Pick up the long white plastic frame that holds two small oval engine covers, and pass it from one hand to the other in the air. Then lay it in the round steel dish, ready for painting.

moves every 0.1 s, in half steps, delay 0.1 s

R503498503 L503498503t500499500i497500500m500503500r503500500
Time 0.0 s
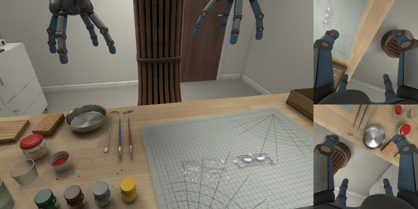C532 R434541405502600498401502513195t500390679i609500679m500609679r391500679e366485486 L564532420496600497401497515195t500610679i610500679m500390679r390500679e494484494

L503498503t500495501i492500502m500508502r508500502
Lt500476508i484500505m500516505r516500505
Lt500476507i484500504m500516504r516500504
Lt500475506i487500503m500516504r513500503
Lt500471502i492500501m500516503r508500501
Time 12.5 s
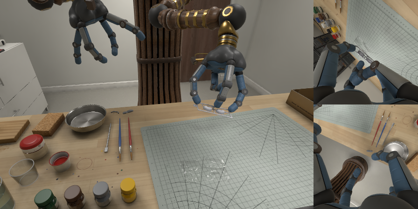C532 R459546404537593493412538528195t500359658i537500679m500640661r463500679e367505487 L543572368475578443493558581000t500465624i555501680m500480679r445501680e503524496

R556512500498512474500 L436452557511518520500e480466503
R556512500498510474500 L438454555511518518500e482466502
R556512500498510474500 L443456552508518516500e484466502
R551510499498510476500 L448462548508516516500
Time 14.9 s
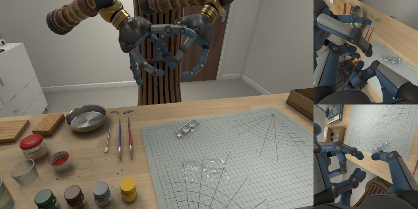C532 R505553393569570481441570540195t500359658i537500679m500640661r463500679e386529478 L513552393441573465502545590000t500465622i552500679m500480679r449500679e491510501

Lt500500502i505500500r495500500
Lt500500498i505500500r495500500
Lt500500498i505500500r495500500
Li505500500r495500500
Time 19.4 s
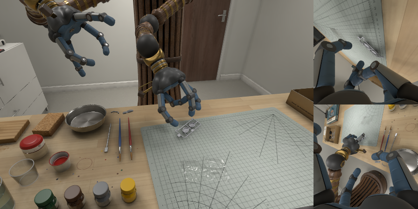C532 R450545396569569481441570541195t500359658i537500679m500640661r463500679e364526502 L526592379549572451449569551000t500465624i567500679m500480679r433500679e490538519

L504534501
L504538501
L500532502t500499501
L501524504
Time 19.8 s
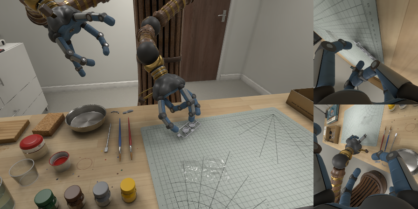C532 R450545395569569481441570541195t500359658i537500679m500640661r463500679e364526502 L526600379550572452448569550000t500466623i567500679m500480679r433500679e493542518

L503514503
L500506502t500500499
hold
hold
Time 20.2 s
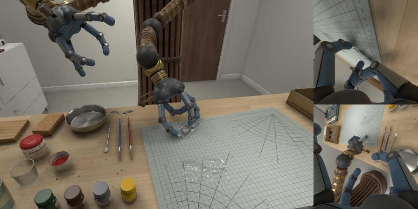C532 R450545396569569481441570541195t500359658i537500679m500640661r463500679e364526502 L526603379550572452448569550000t500465623i567500679m500480679r433500679e493543518

hold
Lt500500501
Lt500500502
Lt500500502i494500500r506500500
Lt500500499r505500500
Lr505500500
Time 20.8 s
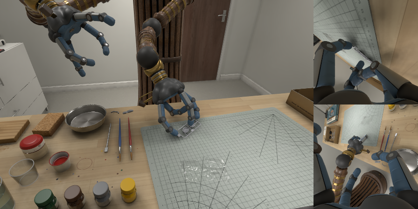C532 R450545396569569481441570541195t500359658i537500679m500640661r463500679e364526502 L526603379550572452448569550000t500465624i566500679m500480679r434500679e493543518

Li495500500r505500500
Li495500500r505500500
L503498503t500500501i495500500r505500500
Lt500500502i495500500r505500500
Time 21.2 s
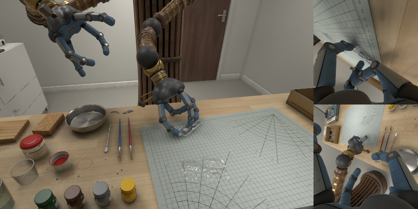C532 R450545396569569481441570541195t500359658i537500679m500640661r463500679e364526502 L526603379550572452448569550000t500465622i560500679m500480679r440500679e493543518

Lt500500502
Lt500501498
Lr505500499
hold
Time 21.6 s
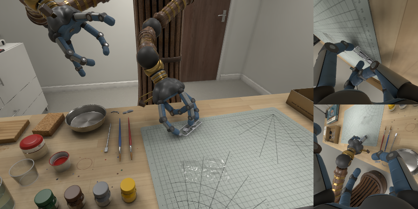C532 R450545396569569481441570541195t500359658i537500679m500640661r463500679e364526502 L526603379550572452448569550000t500466623i560500680m500480679r440500680e493543518

hold
hold
hold
hold
L500496502
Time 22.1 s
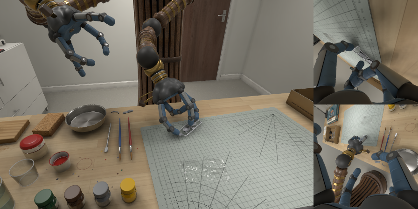C532 R450545396569569481441570541195t500359658i537500679m500640661r463500679e364526502 L526603379550572452448569550000t500466621i560500680m500480679r440500680e493543518

hold
hold
L503498503
Lt500499501i493500499r506500499
Lr507500499
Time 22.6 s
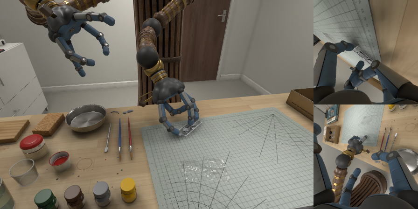C532 R450545396569569481441570541195t500359658i537500679m500640661r463500679e364526502 L526602379550572452448569550000t500466622i560500680m500480679r440500680e493543518

hold
hold
hold
hold
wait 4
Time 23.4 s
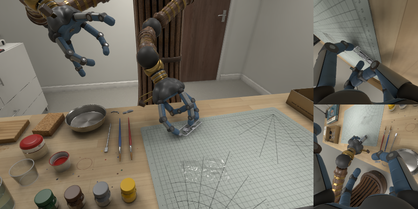C532 R450545396569569481441570541195t500359658i537500679m500640661r463500679e364526502 L526602379550572452448569550000t500465622i560500680m500480679r440500680e493543518

hold
hold
L502496501
hold
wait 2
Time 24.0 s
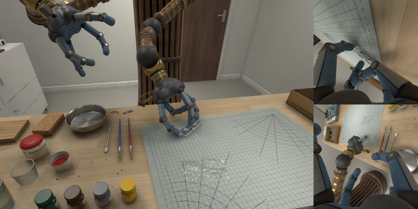C532 R450545396569569481441570541195t500359658i537500679m500640661r463500679e364526502 L526602379550572452448569550000t500465622i560500680m500480679r440500680e493543518

Lt500500502r506500499
Lt500501500r507500499
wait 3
Lt500500501
hold
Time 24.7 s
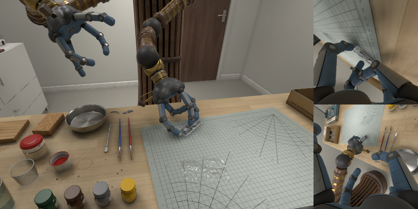C532 R450545396569569481441570541195t500359658i537500679m500640661r463500679e364526502 L526602379550572452448569550000t500466622i560500680m500480679r440500680e493543518

hold
hold
L501484504e496488493
L501470504e492482494
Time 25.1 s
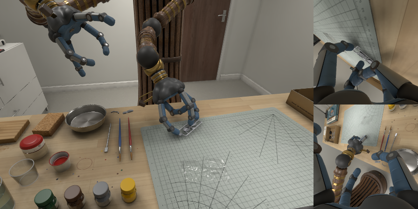C532 R450545396569569481441570541195t500359658i537500679m500640661r463500679e364526502 L526602379550572452448569550000t500466623i560500680m500480679r440500680e493543518

L501458504e490480492
L503454503
L500456502500498500500
L500462502
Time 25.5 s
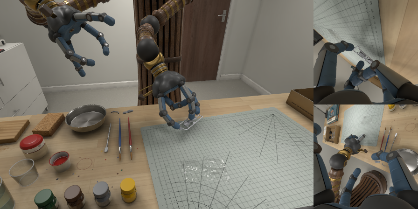C532 R450545396569569481441570541195t500359658i537500679m500640661r463500679e364526502 L526593379550572451448569550000t500466623i560500680m500480679r440500680e490538518

L502478501
hold
L503498503
hold
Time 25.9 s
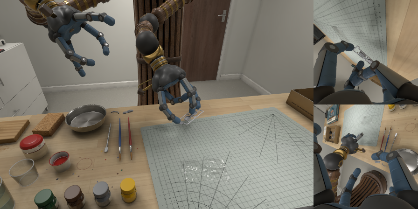C532 R450545396569569481441570541195t500359658i537500679m500640661r463500679e364526502 L526590379550572452448569550000t500466623i560500680m500480679r440500680e490537518

R503498503 L501496504500502500500
R509498504 L500488506501508504500
R518500506 L499478511500516508500
R524502506 L495470514501524514500
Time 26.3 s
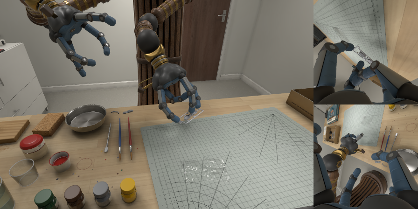C532 R451545396569569481441570541195t500359658i537500679m500640661r463500679e364526501 L525588379546573450449568552000t500466623i560500680m500480679r440500680e489537519

R526502506 L493466514504528516500e472466513
R528502505 L493462514504528516500
R531504507 L492464517504530516500
R533506508 L494464516504530517500
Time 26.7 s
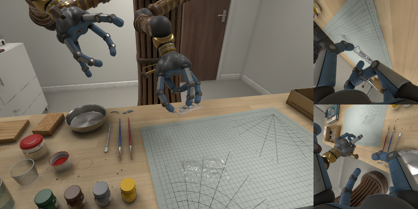C532 R457546396569570481441570541195t500359658i537500679m500640661r463500679e365528500 L523581382527578444454561564000t500466623i560500680m500480679r440500680e482531523

R533506508 L493462514502530518500
R535504508e508502490 L493462514502530516500
R539504509e509500487 L493462514504532516500e499466478
R539504509 L493462514504532517500
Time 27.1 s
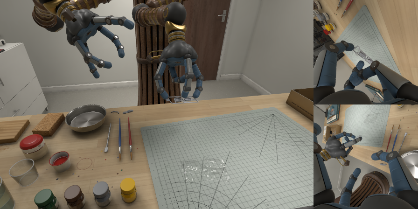C532 R464547398569570481441570541195t500359658i537500679m500640661r463500679e367529499 L520574385504581442463555575000t500466623i560500680m500480679r440500680e480525523

R537506509 L493462514504530517500
R535506508 L493464514504530517500
R534504506 L493464514504532517500
R535504508 L493464514504532517500
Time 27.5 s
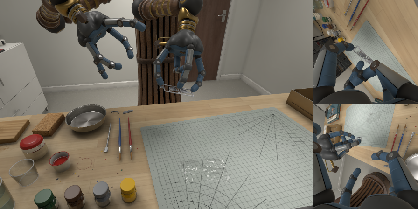C532 R472549399569570481441570541195t500359658i537500679m500640661r463500679e370530496 L517565388477582447477548584000t500466623i560500680m500480679r440500680e481517516

R533504508 L493464512504530517500e523466453
R531504507 L493466512504530517500e525464452
R529504507 L493466512504530516500e528470454
R528504505 L495470512503526514500e527474458
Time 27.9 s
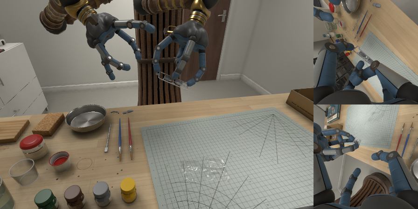C532 R478550400569570481441570541195t500359658i537500679m500640661r463500679e371531495 L514558390459579455489545589000t500466623i560500680m500480679r440500680e484512509

R528502505 L494474510503522514500
R528502505e509498487 L496478509503520512500
R530502503 L498480509502516510500
R534500496 L498484507502512508500
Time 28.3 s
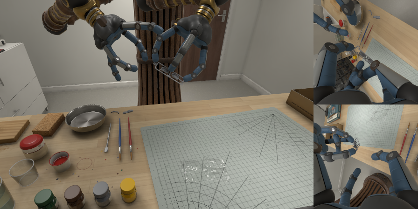C532 R484552400569570481441570541195t500359658i537500679m500640661r463500679e373531493 L512553392445576464500543590000t500466623i560500680m500480679r440500680e489507502

R540500488 L500488506501510506500
R546500484
R549500481
R547498482e531490466
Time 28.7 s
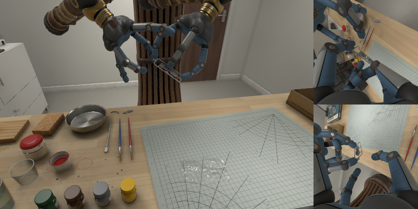C532 R494552396569570481441570541195t500359658i537500679m500640661r463500679e379531485 L512551393441574468504542591000t500466623i560500680m500480679r440500680e491505499

R546498484e527488468
R540498486
R534500489
R527498491
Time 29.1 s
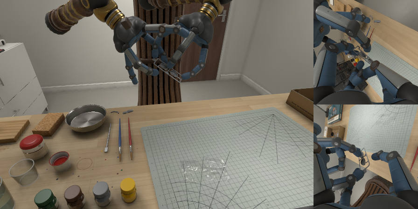C532 R503552392569570481441570541195t500359658i537500679m500640661r463500679e385529479 L512551393441574468504542591000t500466623i560500680m500480679r440500680e491505500

R519498495
R510498499
R504498501
hold
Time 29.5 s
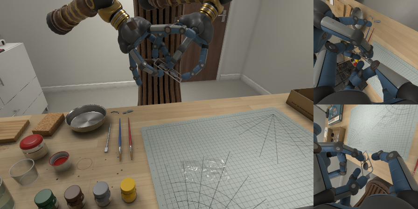C532 R505552391569570481441570541195t500359658i537500679m500640661r463500679e386528478 L512551393441574468504542591000t500466623i560500680m500480679r440500680e491505500

hold
Ri497500501r503500501
hold
hold
Ri497500500r503500500
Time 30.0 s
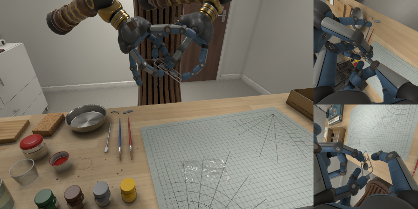C532 R505552391569569481441570541195t500359658i535500680m500640661r465500680e386529478 L512551393441574468504542591000t500466623i560500680m500480679r440500680e491505499

Ri497500500r503500500
hold
Ri497500500r503500500
Ri497500500r503500500
Ri497500500r503500500
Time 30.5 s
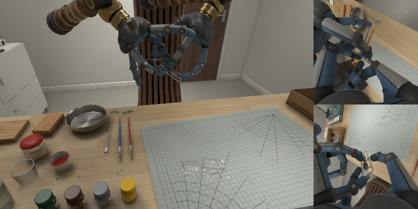C532 R505552391569569481441570541195t500359658i531500680m500640661r469500680e386529478 L512551393441574468504542591000t500466623i560500680m500480679r440500680e491505500

Ri496500500r504500500
Ri496500500
Ri495500499r504500499
Ri494500498r505500498
Ri493500497r507500497
hold
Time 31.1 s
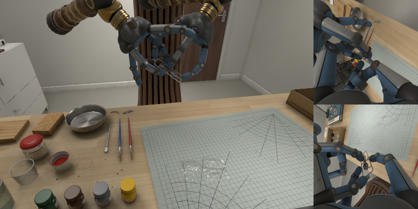C532 R505552391569569481441570541195t500359658i528500680m500640661r470500681e386529478 L512551393441574468504542591000t500466623i560499680m500480679r440500680e491505500

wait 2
Lt500500499i507500501r493500501
hold
Lt500500501
Lt500499501i504500499r496500499
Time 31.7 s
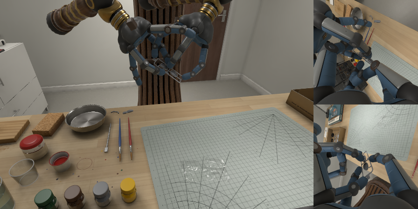C532 R505552391569569481441570541195t500359658i527500680m500640661r471500680e386529478 L512551393441574468504542591000t500466622i564499681m500480679r436500681e491505500

Lt500500501i503500499r497500499
Lt500500498r497500499
Li503501499r496500499
Li503501499r496500499
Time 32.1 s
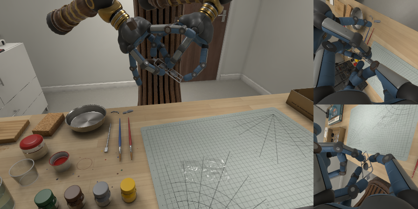C532 R505552391569569481441570541195t500359658i527500680m500640661r471500680e386529478 L512551393441574468504542591000t500465623i568499680m500480679r432500680e491505500

Li503500499
Lt500500502
hold
Li501500500
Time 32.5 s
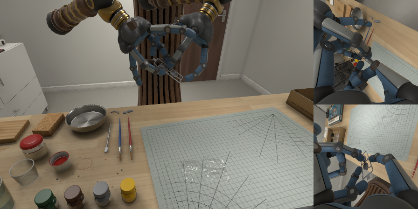C532 R505552391569569481441570541195t500359658i527500680m500640661r471500680e386529478 L512551393441574468504542591000t500465622i571500679m500480679r428500679e491505500

R499498504i497500499r505500499 L503496503t500500499
R488498509 L514490507t500500498
R473498515r505500498 L529484509
R455498519500502502500r505500498 L544476512t500501500
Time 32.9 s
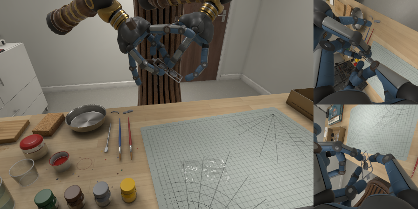C532 R504553392569570481441570541195t500359658i528500680m500640661r471500681e385529479 L513550393441574468504542591000t500465622i572500679m500480679r428500679e491505499

R439500520500508502500e461502535 L553470513t500500502e525482475
R422506511500518506500e455498542 L562464515t500499501e523454469
R418510502500524508500e468514543 L562462515t500499501e523434467
R444506500501518506500e512562530 L544474512t500500499e519446477
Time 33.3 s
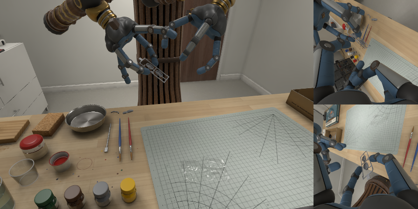C532 R488554394565571474443568546195t500359658i528500681m500640661r471500681e375531490 L525543396441574467503543590000t500465623i572500679m500480679r428500679e495496494

R469504500501512504500e552600518 L526486506t500501499e515470484
R481508499501510504500e557588513 L517492504e510482489
R481506499501508504500e543558508 L516492504e508482492
R482502501501508504500e536544505 L514490507t500500501e508482492
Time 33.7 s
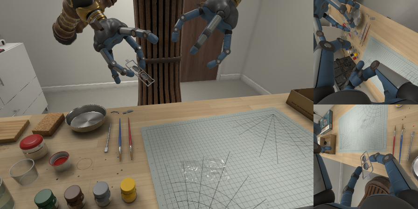C532 R480555394561573469446567551195t500359658i528500681m500640661r471500681e383546493 L531541397441574468504542590000t500466622i572500679m500480679r428500679e497491492

R482502501501508504500e534540506 L515490509t500499501e510482491
R484502500499508504500e532536504 L514490507e510482491
R482504501499510504500e531534507 L516490506t500500499e512482491
R460508496500518506500e549552513 L524486506e515470488
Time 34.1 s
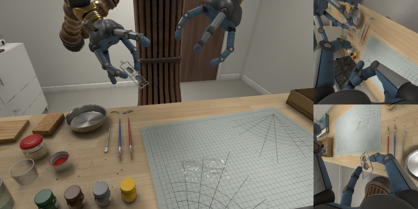C532 R475556393557575465448565555195t500359658i528500681m500640661r471500681e391557496 L533539398441574468504542591000t500465623i572500679m500480679r428500679e498486491

R432512492500528508500e569566520 L535480510e523456484
R418518492502532510500e571562519 L535478510e525448483
R416518492503534512500e562548515 L531480509t500500502e523450486
R415520490501536512500e552538512 L520488507t500500501e518468489
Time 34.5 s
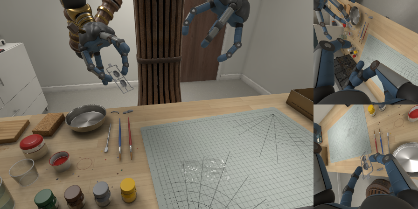C532 R462559391547577457456563564195t500359658i528500681m500640661r471500681e402568500 L539536399441574467503543590000t500466622i572500679m500480679r428500679e501478489

R415518488501536514500e546530509 Lt500500501
R417520490501532512500e539522507 Lt500500498
R423522490501530512500e533518508
R438530493501526510500e532520511 Lt500500499
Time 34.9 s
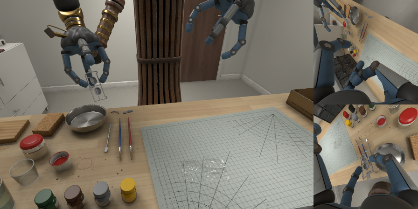C532 R442564388529581449468559574195t500359658i528500681m500640661r471500681e412575503 L542534399441574468504542590000t500465623i572500679m500480679r428500679e503473488

R455536495500520508500
R474540496500512506500 Lt500500502
R492542500499506504500
R500536502
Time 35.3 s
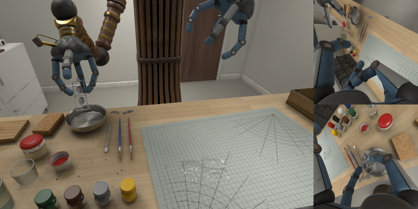C532 R431572386517582446477557579195t500359658i528500681m500640661r471500681e417579506 L542534399441574468504542591000t500465622i572500679m500480679r428500679e503473488

R502526501 Lt500500499
R502512501
hold
hold
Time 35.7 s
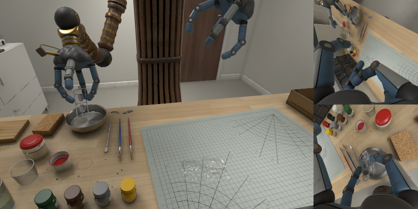C532 R431579386516582445477557579195t500359658i528500681m500640661r471500681e419581509 L542534399441574468504542591000t500465622i572500679m500480679r428500679e503473488

Lt500500502
hold
R503498503498488507500
R503498503494474518500 Lt500500498
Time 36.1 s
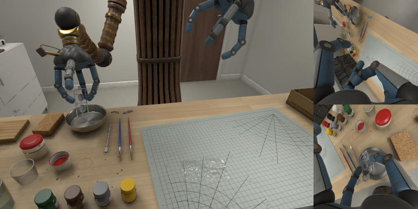C532 R431579386516582445473557578195t500359658i528500681m500640661r471500681e419581509 L542534399441574468504542591000t500465624i572500679m500480679r428500679e503473488

R500498502492464525500
R500496502491456529500e477492500
R500496502490448535500
R500496502487442540500 Lt500500502
